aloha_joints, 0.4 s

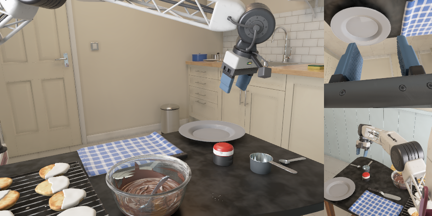R joints -54 47 5 55 17 87 48, 626 932 246, -37 -2 -93, 6 -100 0, 55. Camera 1225 411 374, -88 41 -24, 43 90 -3
[-0.945, 0.822, 0.091, 0.962, 0.293, 1.520, 0.834, 0.58]

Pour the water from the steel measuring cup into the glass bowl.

[-0.897, 1.025, 0.041, 0.749, 0.352, 1.665, 0.799, 0.58]
